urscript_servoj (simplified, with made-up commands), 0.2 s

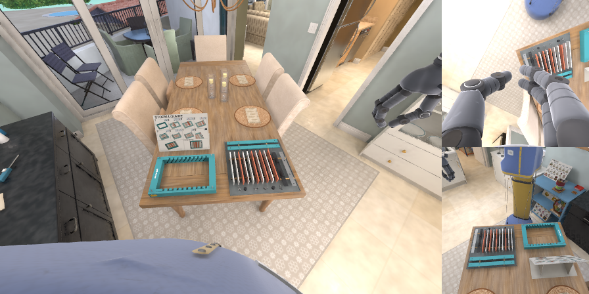R joints 140 46 -133 109 -76 29 53, 707 -373 645, 0 0 -100, 0 100 0, 13, tips 0 -19 177, 15 17 178, -15 17 178. Torso joints 928. Base. Camera 130 19 975, 61 23 -76, 35 -94 -1
servoj([2.4455, 0.8056, -2.3291, 1.8989, -1.3306, 0.5099, 0.9301])
rq_move(233)
set_thumb([0.000, -0.019, 0.177])
set_index([0.015, 0.017, 0.178])
set_middle([-0.015, 0.017, 0.178])
set_torso([0.928])
set_base([0.000, 0.000, 0.0000])

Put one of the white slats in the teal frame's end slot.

servoj([2.4421, 0.7980, -2.3267, 1.8955, -1.3300, 0.5118, 0.9339])
set_index([0.015, 0.017, 0.179])
set_middle([-0.015, 0.017, 0.179])
set_base([0.003, 0.009, 0.0196])
